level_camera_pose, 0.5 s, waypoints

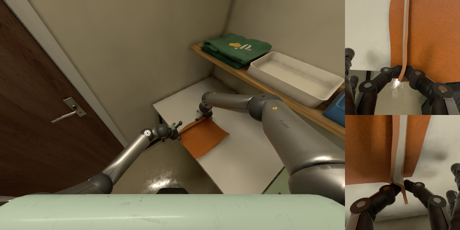R 269 752 564, 30 88 37, -65 -9 75, 0, tips 0 -10 144, 23 78 145, 0 7 148, -23 78 145. L 39 754 404, 41 83 38, 56 10 -82, 0, tips 0 9 145, 23 -78 145, 0 -6 147, -23 -78 145. Base. Head 0 53. Camera 1544, 0 80 60, 100 0 0
R567688391530588537435491575000t500500500i500500500m500500500r500500500 L510689351541583538556510418000t500500500i500500500m500500500r500500500 B500500500 E500500

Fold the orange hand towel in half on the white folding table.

R567689391530588537434491575000t500533478m500451459 L510689351541583537556509418000t500467478m500547460 E499500
